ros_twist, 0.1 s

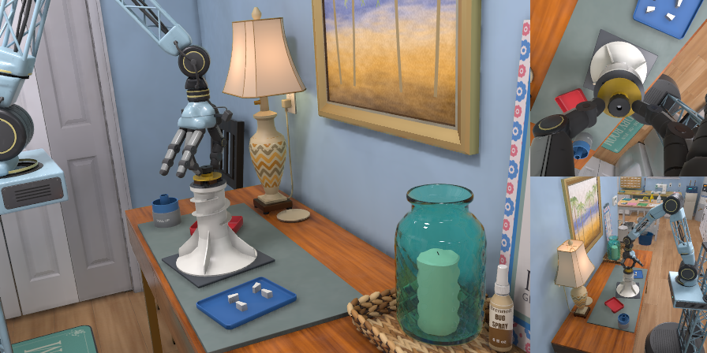R 527 -222 1058, 0 0 -100, -91 -40 0, 41, tips 0 -33 176, 30 124 157, 0 31 178, -30 124 157. Camera -22 -1596 1414, 45 85 -26, 87 -49 -8

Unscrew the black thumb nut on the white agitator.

twist: {linear: {x: 0.003, y: -0.002, z: -0.001}, angular: {x: -0.05, y: 0.01, z: -1.58}}
gripper: {position: 0.039}
thumb: {thumb_x: 0.000, thumb_y: 0.016, thumb_z: 0.001}
index: {index_x: 0.000, index_y: 0.000, index_z: 0.000}
middle: {middle_x: 0.000, middle_y: -0.024, middle_z: 0.000}
ring: {ring_x: 0.000, ring_y: 0.000, ring_z: 0.000}
